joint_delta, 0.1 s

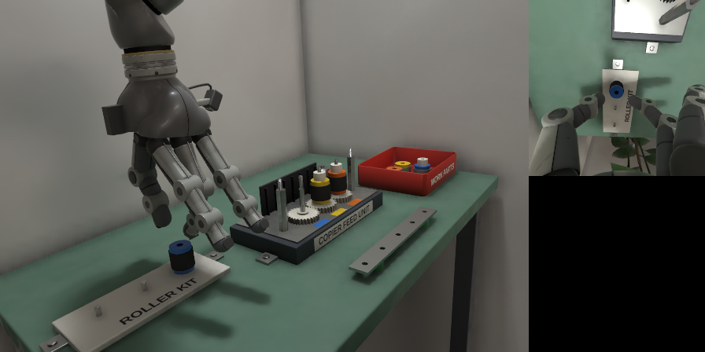R joints -49 48 -52 90 21 75 133, 642 150 85, 0 0 -100, -98 -21 0, 40, tips 0 -33 176, 30 119 162, 0 30 178, -30 124 157. Torso joints 686. Camera 180 319 276, 79 -54 -30, -58 -81 -9

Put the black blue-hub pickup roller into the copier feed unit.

R504516510510524474499506t500497500i500506494m500503500r500500500
